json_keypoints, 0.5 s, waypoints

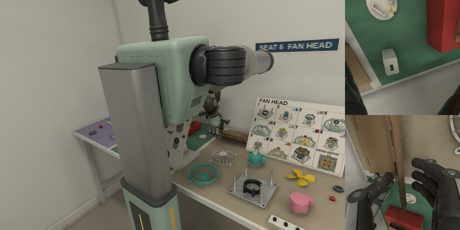R 479 36 79, 40 0 -92, -92 2 -40, 30, tips 0 -24 145, 23 24 146, 0 23 146, -23 23 146. L 587 178 53, 5 25 -97, 27 93 25, 126, tips 0 102 125, 23 -101 129, 0 -98 133, -23 -102 129. Base. Camera -481 -543 655, 66 65 -37, 66 -74 -12
{"right": {"points": [431.3, 36.6, 189.1, 502.0, 35.7, 89.0, 456.4, 36.7, 69.1], "thumb": [0.0, -24.2, 144.9], "index": [23.0, 23.6, 146.3], "middle": [0.0, 23.3, 146.2], "ring": [-23.0, 22.7, 146.3]}, "left": {"points": [581.7, 148.1, 169.1, 607.4, 245.8, 71.6, 567.6, 110.2, 34.6], "thumb": [0.0, 102.3, 124.9], "index": [23.0, -101.1, 129.4], "middle": [0.0, -98.5, 132.8], "ring": [-23.0, -101.7, 128.9]}, "base": [0.0, 0.0, 0.000]}

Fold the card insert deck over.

{"right": {"points": [431.6, 36.1, 189.4, 502.3, 35.5, 89.2, 456.2, 36.7, 69.3], "thumb": [0.0, -23.8, 144.3], "index": [23.0, 24.2, 146.3], "middle": [0.0, 24.4, 146.2], "ring": [-23.0, 22.6, 146.3]}, "left": {"points": [582.7, 149.3, 156.2, 608.5, 247.0, 58.7, 568.7, 111.4, 21.7], "thumb": [0.0, 102.8, 124.6], "index": [23.0, -102.8, 127.6], "middle": [0.0, -102.3, 128.2], "ring": [-23.0, -103.4, 127.8]}, "base": [0.2, 0.1, 0.000]}
